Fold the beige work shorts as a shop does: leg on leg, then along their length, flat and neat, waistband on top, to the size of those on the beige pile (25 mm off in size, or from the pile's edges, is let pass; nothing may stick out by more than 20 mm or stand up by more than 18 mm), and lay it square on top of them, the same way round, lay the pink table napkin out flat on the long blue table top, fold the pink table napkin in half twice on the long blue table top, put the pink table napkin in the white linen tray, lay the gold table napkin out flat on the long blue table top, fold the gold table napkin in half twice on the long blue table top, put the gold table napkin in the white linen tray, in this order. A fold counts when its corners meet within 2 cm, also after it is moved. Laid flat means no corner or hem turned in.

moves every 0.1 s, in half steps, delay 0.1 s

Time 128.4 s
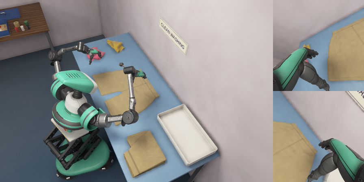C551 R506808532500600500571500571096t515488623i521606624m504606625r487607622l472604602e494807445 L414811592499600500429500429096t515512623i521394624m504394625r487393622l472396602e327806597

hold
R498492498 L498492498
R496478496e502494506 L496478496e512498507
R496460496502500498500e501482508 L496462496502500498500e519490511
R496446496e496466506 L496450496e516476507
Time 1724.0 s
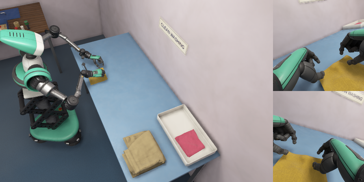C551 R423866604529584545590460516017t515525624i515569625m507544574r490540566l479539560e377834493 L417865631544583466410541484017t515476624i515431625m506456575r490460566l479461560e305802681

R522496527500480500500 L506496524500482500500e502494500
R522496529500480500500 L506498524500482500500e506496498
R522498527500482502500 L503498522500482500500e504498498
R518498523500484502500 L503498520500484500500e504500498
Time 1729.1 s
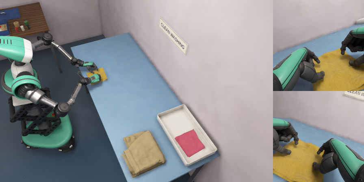C551 R412873594517584552583459538017t515525624i515569625m507544574r490540566l479539560e363835478 L402873619551583479417541461017t515476624i515431625m506456575r490460566l479461560e291809661

L500502500
hold
hold
Lt499501500
R500502502 L500502498
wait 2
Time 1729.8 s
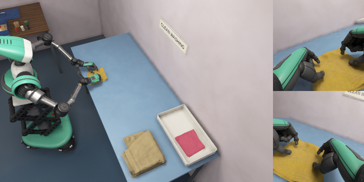C551 R412873595517584552583459538017t515525624i515569625m507544574r490540566l479539560e363835478 L402874619551583479417541461016t515474624i515431625m506456575r490460566l479461560e291809661

L500502500t499502501
hold
Lt499503501
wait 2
R500500500
Lt499504500
R500502500
hold
Lt499504501
hold
Lt499504501
hold
Rt500499500
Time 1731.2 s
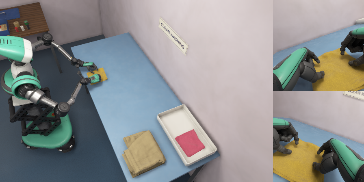C551 R412874595517584552583459538017t515525624i515569625m507544574r490540566l479539560e363835478 L402874619551583479417541461016t515475624i515431625m506456575r490460566l479461560e291809661

Lt499505500
R498502500
hold
Lt499505501
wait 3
Rt500498501
R500502502
Rt500497501
hold
hold
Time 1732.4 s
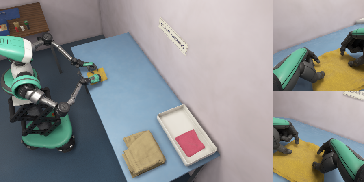C551 R412874595517584552583459538017t515525624i515569625m507544574r490540566l479539560e362835478 L402874619551583479417541461017t515475624i515431625m506456575r490460566l479461560e291809661

hold
Rt500496500
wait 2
R500502500
L498504498
R496502498 L496504496
R492502497t500496501 L492504497
R490502495 L488504495
R486502493 L484504493t499506501
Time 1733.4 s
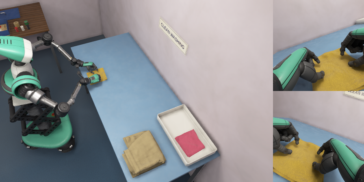C551 R411874594517584552583459538017t516525624i515569625m507544574r490540566l479539560e362835477 L402874619551583479417541461016t515475624i515431625m506456575r490460566l479461560e291809661

R483500491 L479504491
R483502491t499495500 L479504489
R481502491t498496500 L479504489
R481502491 L479504489
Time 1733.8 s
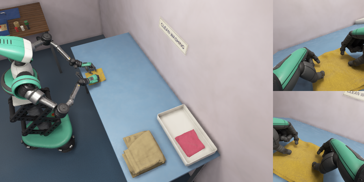C551 R408874593517584552583459538017t516525625i515569625m507544574r490540566l479539560e361836475 L398874617551583479417541461016t516475625i515431625m506456575r490460566l479461560e289810662

R481500491 L477504489t498506500
R481500489t498496501 L477504489
R481502491 L479504491
R483502491 L479504489
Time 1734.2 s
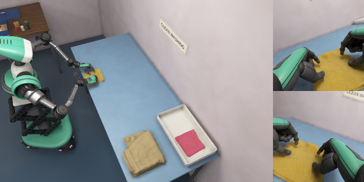C551 R404874591517584552583459538018t515524624i515569625m507544574r490540566l479539560e360836473 L393874615551583479417541461017t516476624i515431625m506456575r490460566l479461560e286810663

R481502491 L479504489t498505501
R481502489 L477504489
R481502491t499497500 L477504491
R483502491 L479504491
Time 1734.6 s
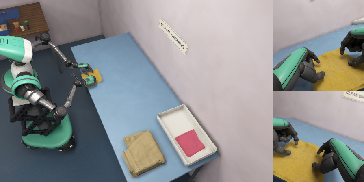C551 R400874589517584552583459538018t515524625i515569625m507544574r490540566l479539560e358837470 L389874613551583479417541461017t515476624i515431625m506456575r490460566l479461560e284811664

R486500493 L483504491
R488500493 L486504493
R490500497 L488504495t498505501
R494502498 L492504497
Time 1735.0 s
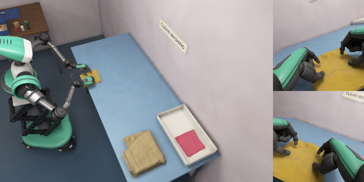C551 R397874588517584552583459538018t515524624i515569625m507544574r490540566l479539560e357837468 L386874612551583479417541461017t515476624i515431625m506456575r490460566l479461560e282811665

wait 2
Rt499497501
hold
R500496500 L498500498
R500490500 L498492498
